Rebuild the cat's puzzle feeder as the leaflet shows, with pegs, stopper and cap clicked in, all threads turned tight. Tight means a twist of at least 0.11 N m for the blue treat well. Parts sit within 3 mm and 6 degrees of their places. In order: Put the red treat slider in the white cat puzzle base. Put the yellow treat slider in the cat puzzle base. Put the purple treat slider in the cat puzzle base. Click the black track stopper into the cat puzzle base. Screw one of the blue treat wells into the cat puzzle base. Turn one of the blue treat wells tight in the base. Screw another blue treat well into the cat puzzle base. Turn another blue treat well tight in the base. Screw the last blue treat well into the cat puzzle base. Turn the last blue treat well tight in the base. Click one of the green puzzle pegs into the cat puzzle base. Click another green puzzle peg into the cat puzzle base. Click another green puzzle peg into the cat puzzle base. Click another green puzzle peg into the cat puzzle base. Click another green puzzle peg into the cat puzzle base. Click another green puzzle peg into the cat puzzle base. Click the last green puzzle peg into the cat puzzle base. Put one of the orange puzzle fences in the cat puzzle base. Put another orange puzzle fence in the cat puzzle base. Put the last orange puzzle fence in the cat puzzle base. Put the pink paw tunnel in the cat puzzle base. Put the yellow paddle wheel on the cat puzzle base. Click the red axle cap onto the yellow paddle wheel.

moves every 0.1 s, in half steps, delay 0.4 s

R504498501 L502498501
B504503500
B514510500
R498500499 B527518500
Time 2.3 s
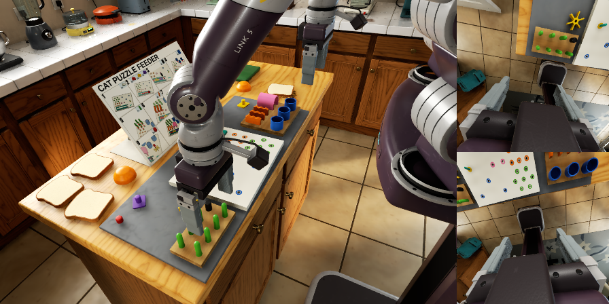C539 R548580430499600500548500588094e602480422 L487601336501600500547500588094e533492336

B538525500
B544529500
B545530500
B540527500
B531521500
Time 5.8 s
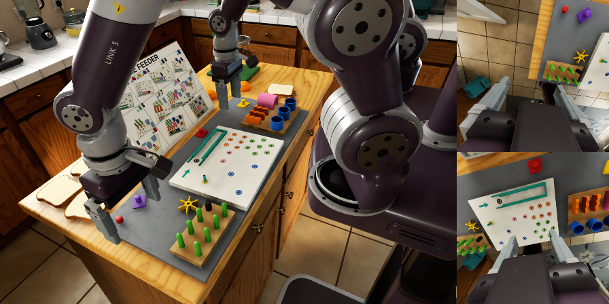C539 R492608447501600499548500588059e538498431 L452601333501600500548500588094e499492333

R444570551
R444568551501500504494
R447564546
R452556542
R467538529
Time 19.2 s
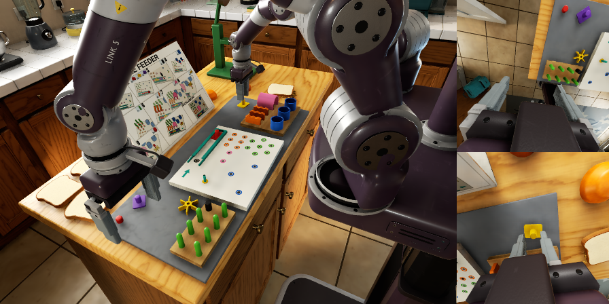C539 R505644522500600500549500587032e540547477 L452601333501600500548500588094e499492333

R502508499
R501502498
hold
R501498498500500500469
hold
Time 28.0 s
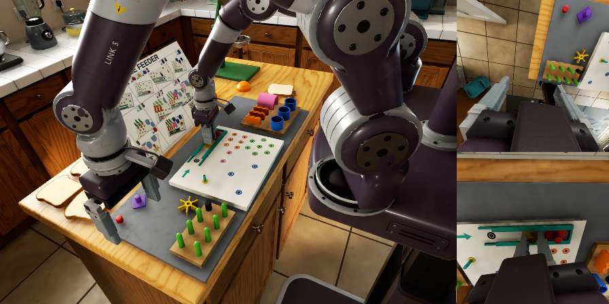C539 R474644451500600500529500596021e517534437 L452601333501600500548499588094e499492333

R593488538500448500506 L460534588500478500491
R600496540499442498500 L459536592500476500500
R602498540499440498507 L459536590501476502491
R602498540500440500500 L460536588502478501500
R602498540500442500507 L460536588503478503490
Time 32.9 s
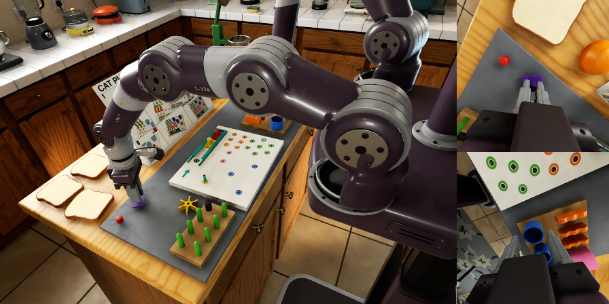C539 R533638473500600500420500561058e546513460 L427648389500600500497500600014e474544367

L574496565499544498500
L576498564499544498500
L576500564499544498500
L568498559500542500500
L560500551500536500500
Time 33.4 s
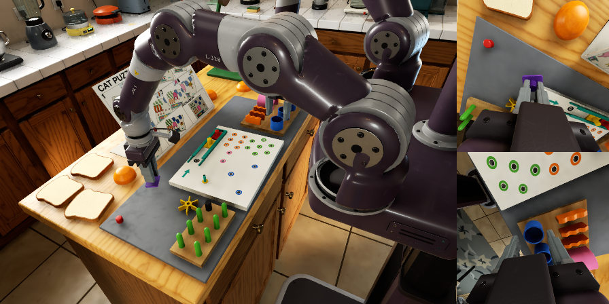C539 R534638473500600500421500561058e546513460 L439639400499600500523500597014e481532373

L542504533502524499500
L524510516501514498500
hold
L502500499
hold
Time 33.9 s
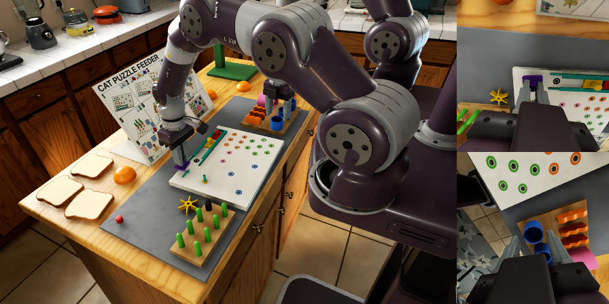C539 R534638473500600500420500561058e546513460 L458639416499600499558501581014e491529384

R501498498
hold
hold
hold
hold
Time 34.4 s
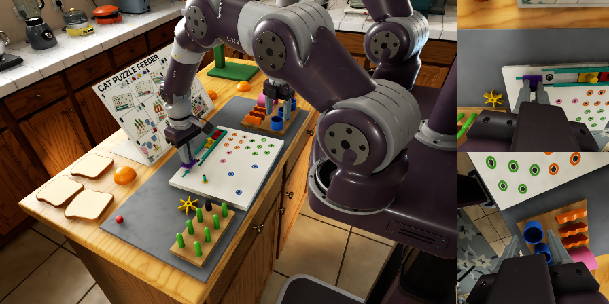C539 R534638473500600500420500561058e546513460 L461640418500600500563500578014e493530385

hold
L499510498
L499522498501498502500
L499526496
L502522499
L508514512
L515504527
L519504534
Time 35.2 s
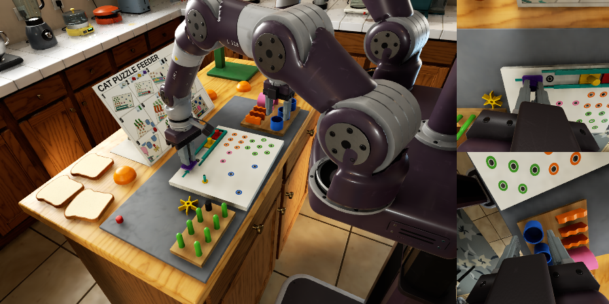C539 R534638473500600500420500561058e546513460 L460643419500600500562500578014e492532386

L516504533
L515504527
L510504520502500499510
L507504510501500498506
hold
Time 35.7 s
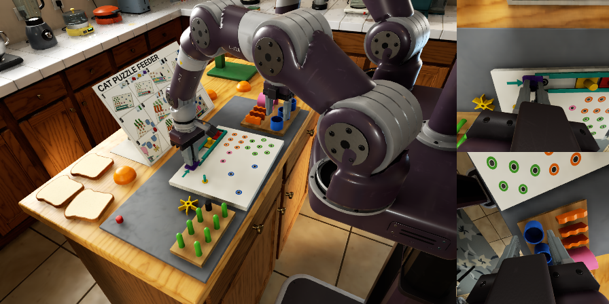C539 R534638473500600500421500561058e546513460 L463646423499600500562501578014e494536389

hold
hold
L501492496501500502500
L501488498
hold
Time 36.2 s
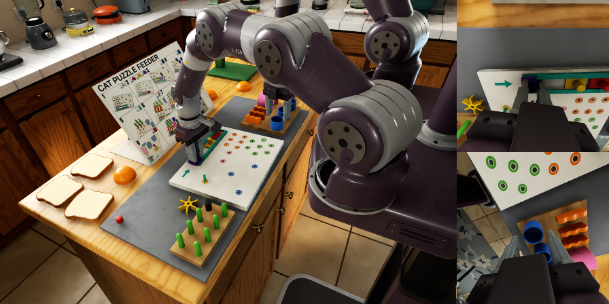C539 R533638473500600500420500561058e546513460 L465647428500600500562500578020e495538391

hold
hold
hold
L501498496
hold
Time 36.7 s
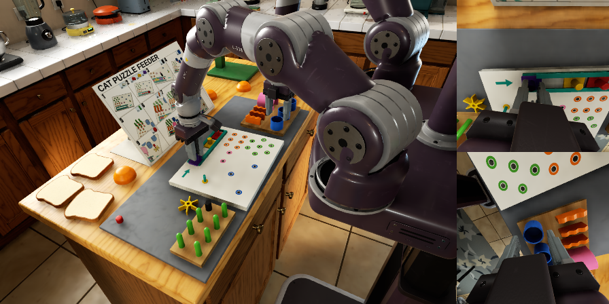C539 R534638473500600500421500561058e546513460 L465645428499600500562500578020e496537391

L499498496
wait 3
L507498508
L513498521
L516498533
L518498538
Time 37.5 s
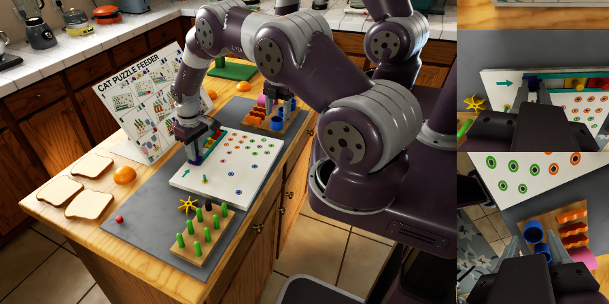C539 R534638473500600500420500561058e546513460 L465645428500600500562500578020e495537391

L515500529
L509498514
L504498505
L502498501
hold
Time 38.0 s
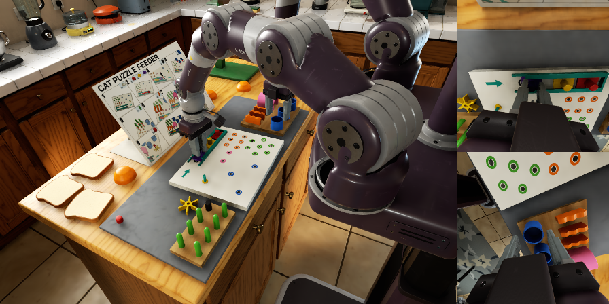C539 R534638473500600500421500561058e546513460 L468645434500600500562501578020e498540394

hold
L502498499
L502496501
L502486499
L503472495
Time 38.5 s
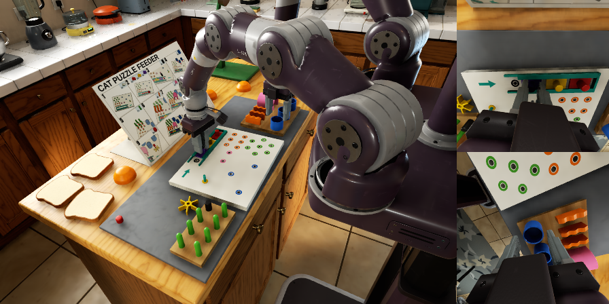C539 R533638473500600500420500561058e546513460 L469646437500600500562501578020e499541395

L504454480500506500500
L507444462500512500500
L511458434500522500500
L515482407499530498503
L518496394498534499500
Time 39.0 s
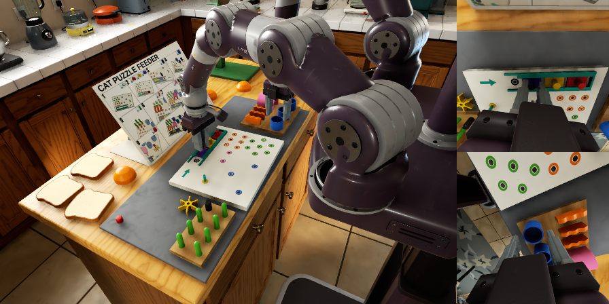C539 R533638473500600500420500561058e546513460 L469643437499600500562500578020e500538395

L518498394498534501500
L518498394498534501500
L518500394498536499503
Re502500499 L518500394498536499500e483470457
L518500394498534501500
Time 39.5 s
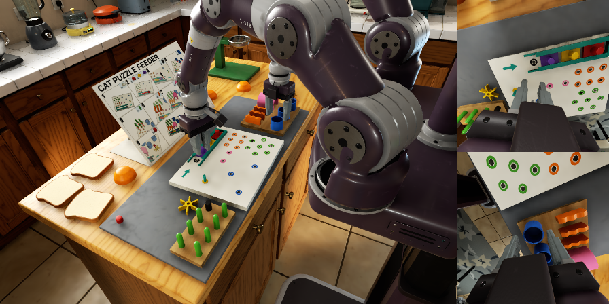C539 R534638473500600500420500561058e546513460 L472635419500600501578500563023e499522386

L518500400498532501500
L517502413498528499500
L511504442498520499500
L505510469498510501500
L502510487
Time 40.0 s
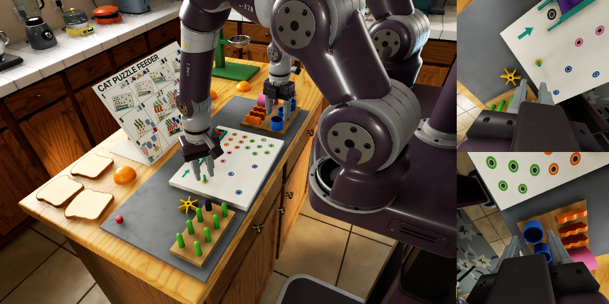C539 R533638473500600500420500561058e546513460 L475635392499600501594500535026e496513374

hold
L501500498
hold
hold
L503512497500502500500
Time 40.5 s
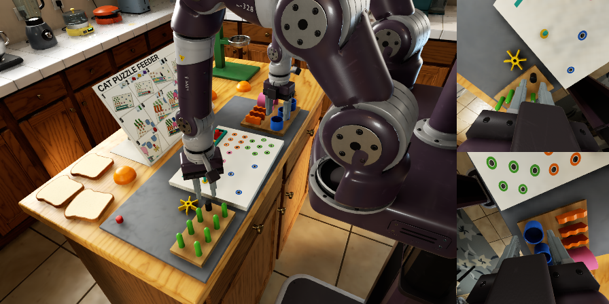C539 R533638473500600500421500561058e546513460 L477637379500600500598500520026e494512367

L503526497
L501540498
L501546498
L501536498
L503520497
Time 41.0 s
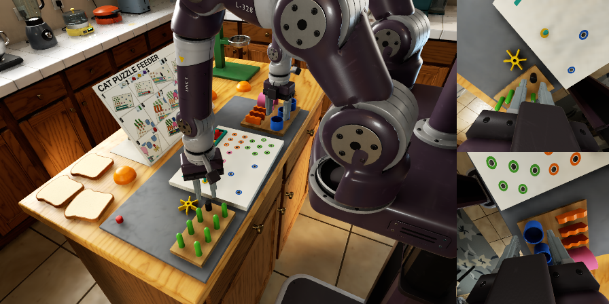C539 R534638473500600500421500561058e546513460 L478638378500600500598500520026e493513368

hold
L502500499
hold
L502500499500500500473
hold
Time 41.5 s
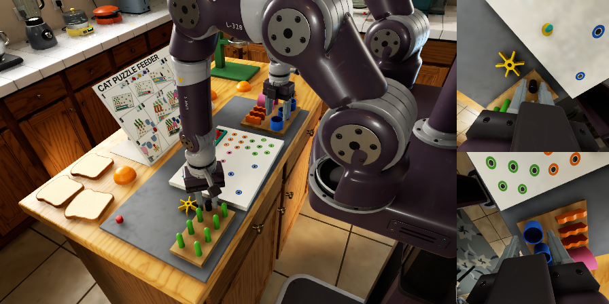C539 R533638473500600500420500561058e546513459 L478648378500600500598500520026e489522370

L501498498
hold
L501496498
L501486498
L502472499
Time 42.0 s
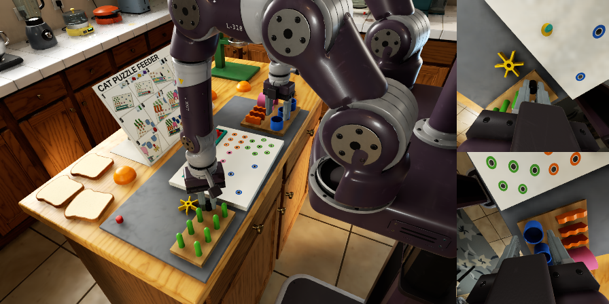C539 R533638473500600500420500561058e546513460 L478648378500600500598500520016e489522370

L501448502
L499430509
L492434534
L484452564
L476474587
L473490596
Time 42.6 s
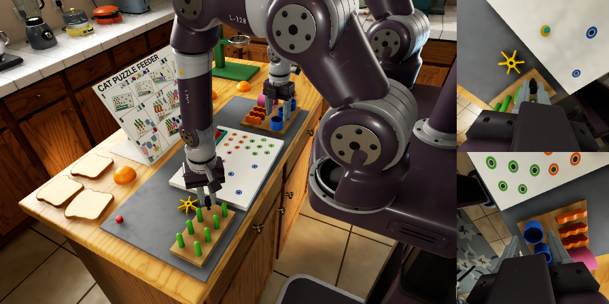C539 R533638473500600500420500561058e546513460 L478642379499600500598501520016e492516369

L473498596
L473498596
L475498596
L474500594
L476508585
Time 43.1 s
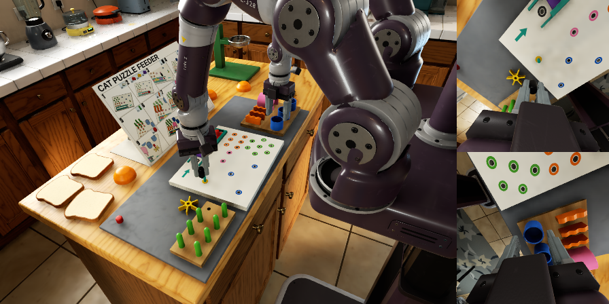C539 R533638473500600500421500561058e546513459 L473631396500600499598500520016e497512375

L480518571
L488524543
L495524516
L498514501
hold
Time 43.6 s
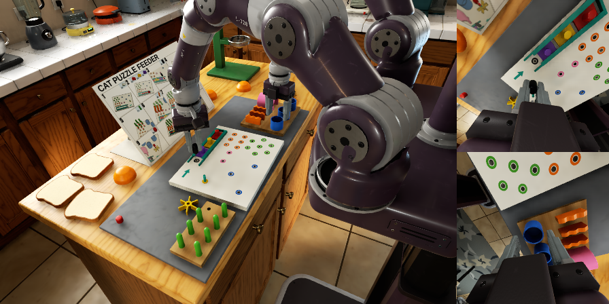C539 R534638473500600500420500561058e546513459 L466632422500600499598500520016e497523387

hold
hold
hold
hold
hold
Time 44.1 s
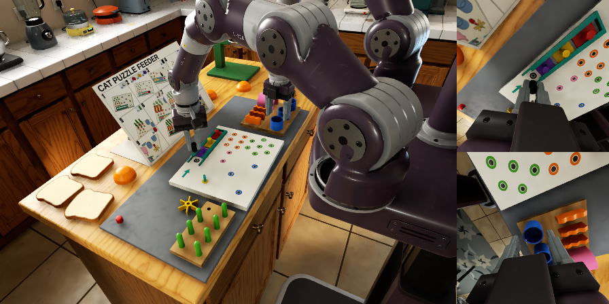C539 R534638473500600500420500561058e546513459 L465636428500600499598500520016e497530390

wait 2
L503510497
L503522497
L501532496
L501536496
L503530495
L501520498
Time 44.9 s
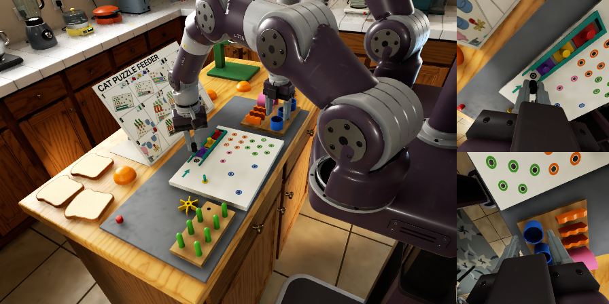C539 R534638473500600500420500561058e546513459 L465637428500600499598500520016e496530390

L501516498
L501520498
L501524498
L501526496
hold
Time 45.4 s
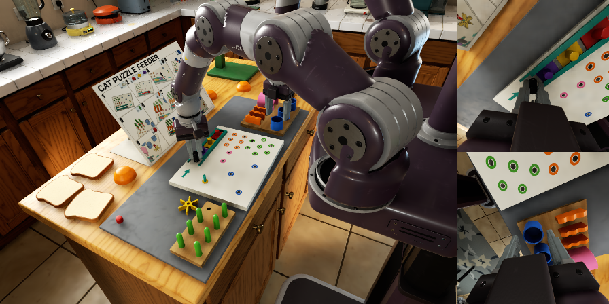C539 R534638473500600500420500561058e546513459 L465645428500600499598500520016e495537391

L501518496
hold
hold
L501506496
L501496496
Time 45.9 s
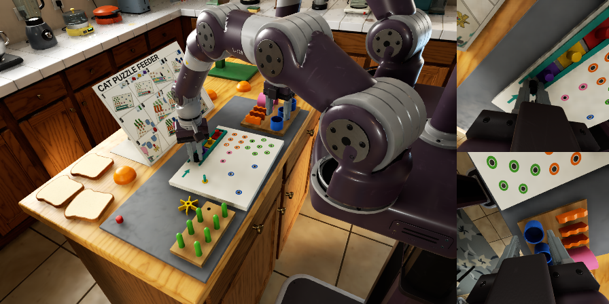C539 R534638473500600500420500561058e546514460 L465647428500600500598500520016e495539392

hold
L503494497
hold
hold
hold
R501506498
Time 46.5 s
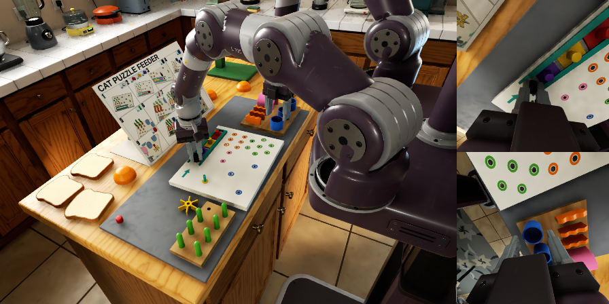C539 R533638473500600500420500561058e546514459 L465647428500600499598500520016e495538391

R501516498
R501528498
R503532497
R501524498
R501512498501500502460 L501494496500500500512
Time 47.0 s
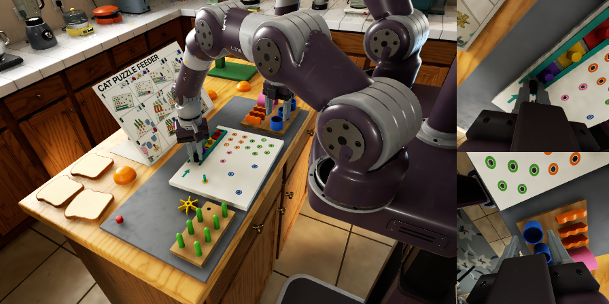C539 R533639473500600500420500561058e546514460 L465647428499600500598501520016e495538391

R503504495500500500460
R503500497500500500460
R501500498500500500490 L501500498
R499498498502500499490 L501498498
R499486498502500499490 L501486498
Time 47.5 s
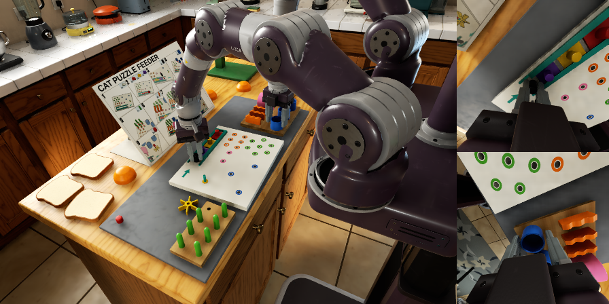C539 R533645473500600500420500561045e544520462 L465647428499600499598501520025e495538391

R499468496501498502500 L501468496
R495440485501490502500 L502444480
R490426467500476500500 L504432457
R476444436499452498500 L504446424
R463472407498430499500 L504470396
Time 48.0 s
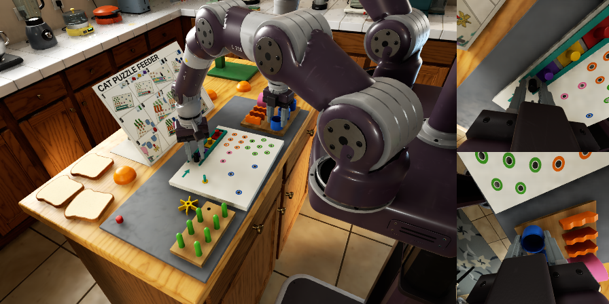C539 R533645473500600500420500561045e544519461 L465645428500600499598501520028e495537391

R455490395498420501500 L502484384
R455496395498418501500 L502488384
R457500394498418501500 L503488386
R459500393498416501500 L504488384
R459498393498416501500 L506486383
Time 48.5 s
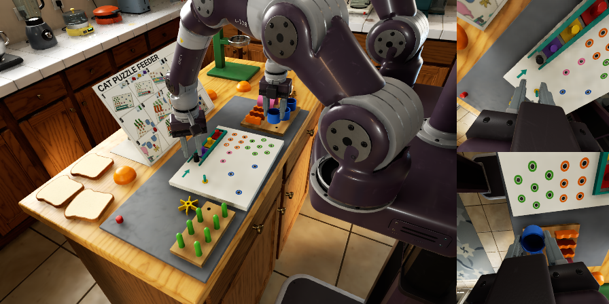C539 R528631461500600500405500531045e543507449 L465633413499600500598501520028e496520382

R459498393498418501500 L506486383
R457500394496418501500 L507488385
R454500393496416501500 L505488386
R457500394498416501500 L504488384
R458500396498418501500 L505488386
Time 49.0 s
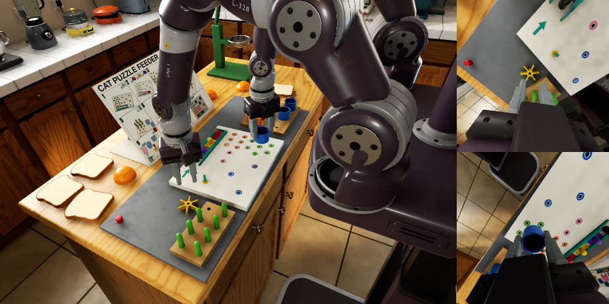C539 R515631433500600501410501456045e534507428 L465630383500600501598500520028e492510365

R461506401496424501500 L506488391
R467516414496432501500 L505488402
R479524446498456501500 L504490425
R493526477498480501500 L503494455
R499518496 L502496480
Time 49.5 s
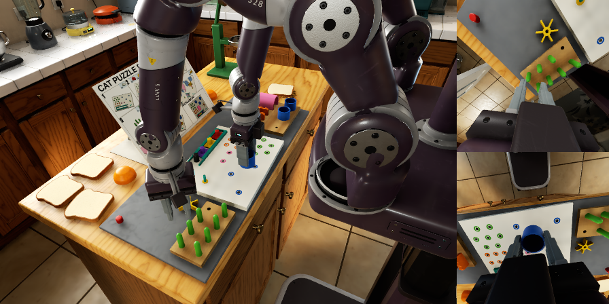C539 R502631405500600501465501406045e529510408 L465626352500600501598500520028e490504346

L503498495
hold
R504498499 L504498499
hold
hold
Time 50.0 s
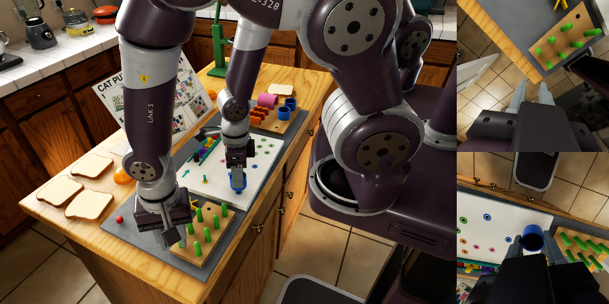C539 R496636393500600500499500400045e526517400 L465625336500600501598500520028e491502335

L503498503
L504498505
hold
hold
hold
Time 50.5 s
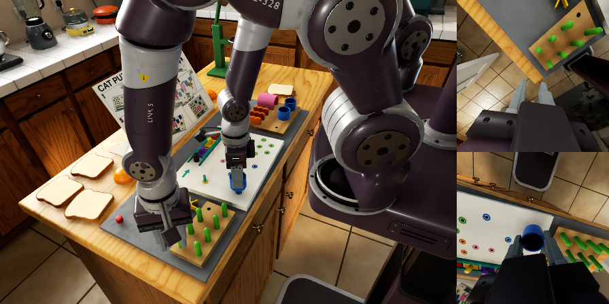C539 R496637393500600500499500400045e526517400 L465625335500600500598500520028e491502334

hold
hold
hold
hold
hold
R504506501
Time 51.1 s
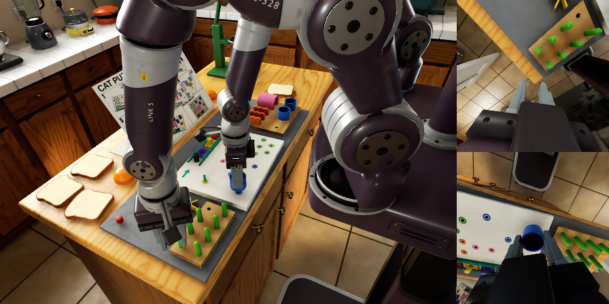C539 R496637393500600500499500400045e526517400 L465625336500600500598500520028e491502335

R504514501
R504520499
R502520499
R502516501
R502510501
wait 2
L502498501
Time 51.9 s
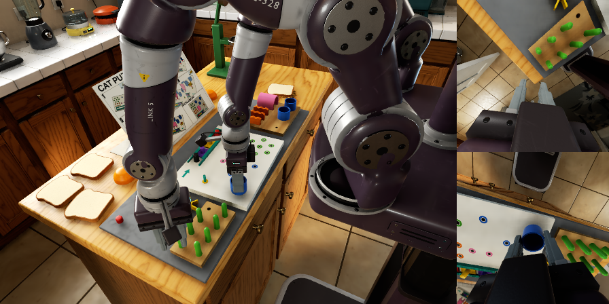C539 R496641392500600500499500400045e524520399 L465625336500600500598500520028e491502335

hold
R502502501500508500500
R502502501500546500500
R502502501500588500500
R502502501500606500500
R502502501500610500500
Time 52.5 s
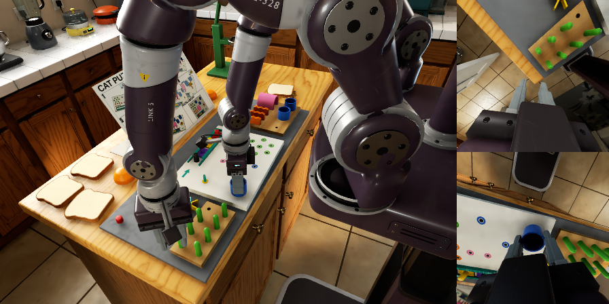C539 R496642393500600500499500400045e524521399 L465625336500600500598500520028e491502335

R502502501502612499500
R502502501502612499500
R502502501502612499500
R505502503502610499500
R505502503502612499500
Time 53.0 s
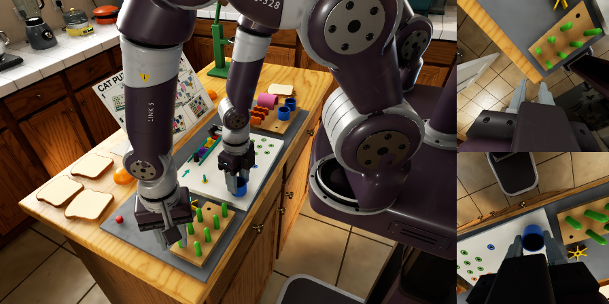C539 R496642392500600500432499427045e524521399 L465625336500600500598500520028e491502335

R505502503502612499500
R505502503502612499500
R504502501502612499500
R504502501502610499500
R504502501499610498500
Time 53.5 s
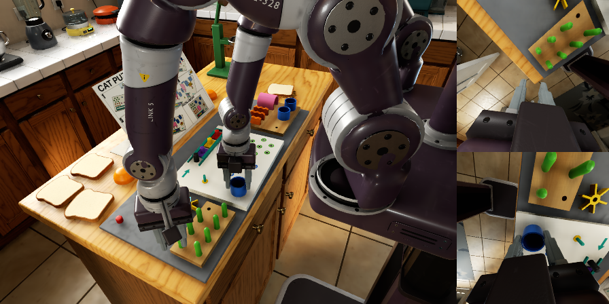C539 R496642392499600500402499521045e524521399 L465625336500600500598500520028e491502335

R504502501499612498500
R504502501502612499500
R504502501500612500500
R504502501499612498500
R504502501499612498500
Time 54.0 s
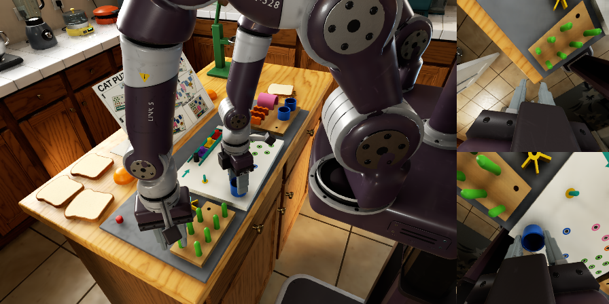C539 R496642393499600500468500595045e524521399 L465625336500600500598500520028e491502335

R504502501502612499500
R504502501502612499500
R504502501500612500500
R504502501500612500500
R504502501499610498500
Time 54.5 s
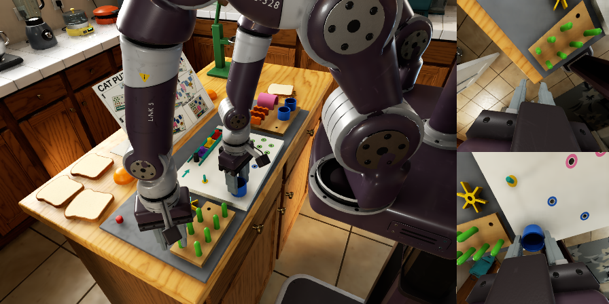C539 R496642393499600500565501576045e524521399 L465625336500600500598500520028e491502335

R504502501500610500500
R504502501502612499500
R502502501499612498500
R502502501500604500500
R502502501500566500500
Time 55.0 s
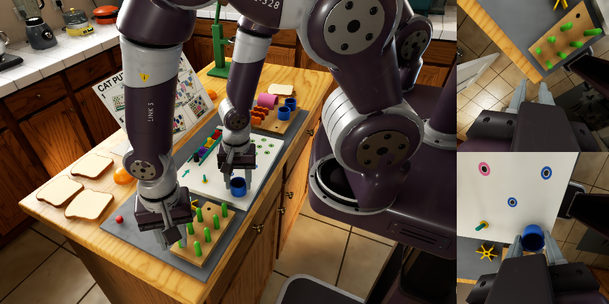C539 R496642393499600500599501483045e524521399 L465625336500600500598500520028e491502335

R502502501499526498500
hold
hold
R502502501500500500510
hold
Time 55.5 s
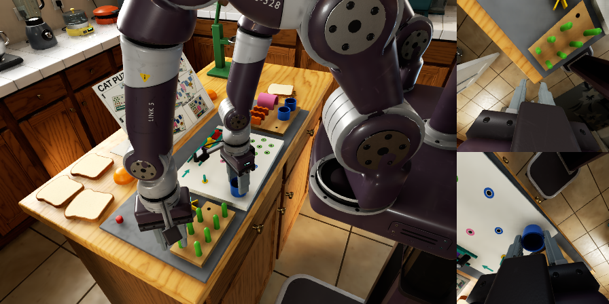C539 R496643393499600500549500413045e524522399 L465625336500600500598500520028e491502335

hold
R504498501
R504498501500492500500
R504498501500456500500
R502498501500416500500
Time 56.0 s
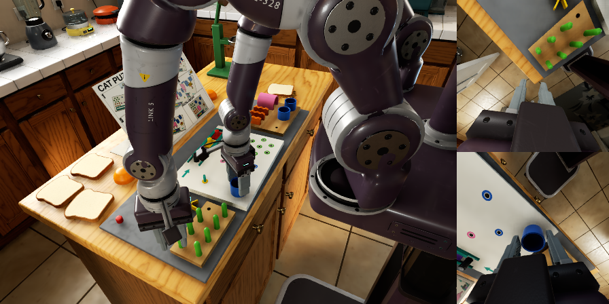C539 R496643393499600500546500411055e524522399 L465625336500600500598500520028e491502335

R502498501500396500500
R502498501499392498500
R502498499499392498500
R502498499498392501500
R504498501498392501500
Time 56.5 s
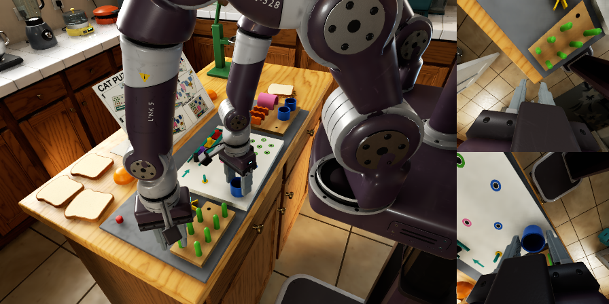C539 R496643393499600500572501431055e524522399 L465625336500600500598500520028e491502335

R504498501500392500500
R502500501500392500500
R502500501498392501500
R502498501498392499500
R502498501500392500500
